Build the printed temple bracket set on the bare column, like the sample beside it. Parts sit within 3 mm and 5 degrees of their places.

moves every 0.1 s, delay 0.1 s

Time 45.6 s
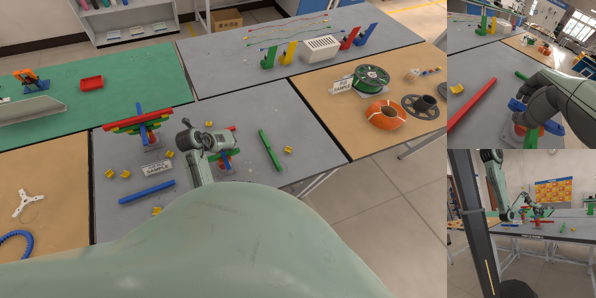C560 R496685357495597522593497537032t519530649i531581650m508581650r486548579e497664254 E510560

R500480498
R500481497
R500486497
R500492498
hold
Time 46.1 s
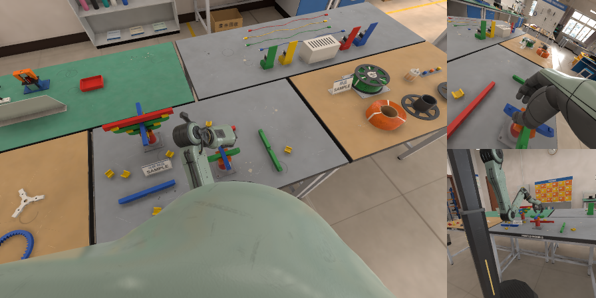C560 R496676356495597522593497537031t519531649i531581650m508581650r486548580e496664257 E510560

hold
hold
Rt500499500i500502500m500499499
Rt500490502i498513503m499490493
Rt500474502i495528502m498478474
Rt500465500i491536499m499475456
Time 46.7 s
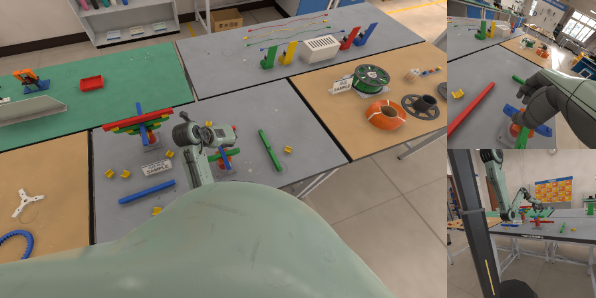C560 R496675356495597522593497537038t519525650i530589652m507575645r486548580e496664257 E510560

Rt501471498i494526497m501485454
Rt501479496i494517496m501494468
Rm501497488
Rt500494499m501499494
hold
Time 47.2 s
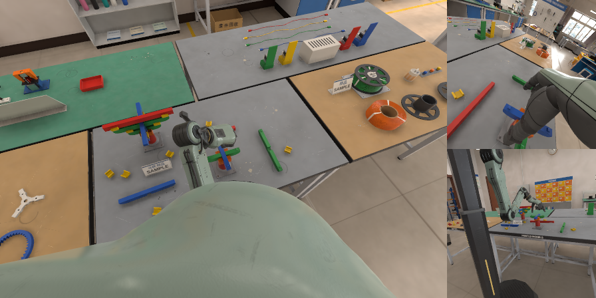C560 R496675356495597522593497537082t520488647i520625648m508552593r486548580e496664257 E510560

hold
Rm500500499
R500498504501497501500t500509501i500497501
R500496510502493503500t499512502i499493502
R501496516503490505500t499514501i499490501
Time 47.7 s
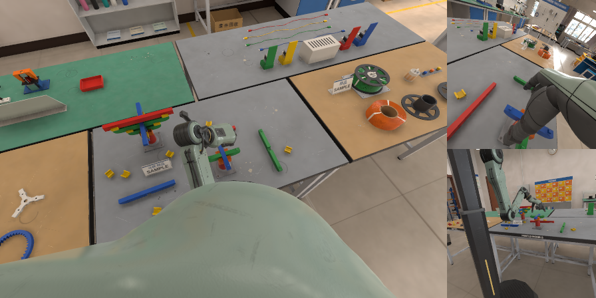C560 R496674357493597522591498541078t520492648i520624649m508553590r486548580e496664257 E510560

R501498523504486506500t500512500i500489500
R500503526505484507500t500511500i500490500
R500508527505483508500t500510500i500491500
R500512527505483508500t500510500i500490500
R500515527505484508500t500511500i500489500
